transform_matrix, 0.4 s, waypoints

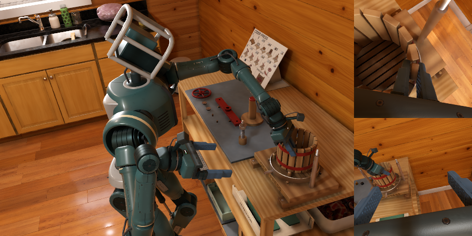R 353 -330 438, 87 39 -31, 41 -91 0, 110. L 615 4 196, 46 -17 -87, -38 -92 -2, 12. Base. Camera 414 -1013 1047, -20 81 -55, 98 17 -10
right matrix: 0.286 0.412 0.865 0.353 0.131 -0.911 0.390 -0.330 0.949 0.002 -0.315 0.438; gripper: 0.110
left matrix: 0.802 -0.382 0.460 0.615 -0.340 -0.924 -0.174 0.004 0.492 -0.018 -0.871 0.196; gripper: 0.012
base: 0.000 0.000 0.000

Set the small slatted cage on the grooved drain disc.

right matrix: 0.285 0.412 0.865 0.353 0.131 -0.911 0.390 -0.330 0.949 0.002 -0.314 0.438
left matrix: 0.801 -0.382 0.461 0.615 -0.347 -0.924 -0.164 0.004 0.489 -0.029 -0.872 0.178; gripper: 0.000
